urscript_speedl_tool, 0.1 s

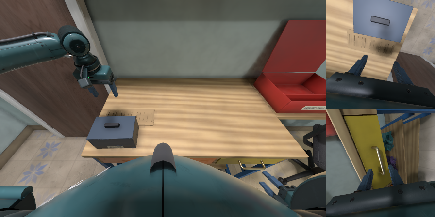R 432 567 95, -2 55 84, -2 84 -55, 44. L -239 322 363, 0 99 10, -100 0 0, 73. Base. Head 0 49. Camera 1296, 0 75 66, 100 0 0

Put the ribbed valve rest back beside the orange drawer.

speedl(in_tool([0.008, -0.005, -0.131, 0.00, 0.00, 0.00]), a=5) # right
rq_move(144) # right
speedl(in_tool([0.000, 0.000, 0.000, 0.00, 0.00, 0.00]), a=5) # left
rq_move(85) # left
set_base([0.000, 0.000, 0.00])
set_head([0.00, 0.00])
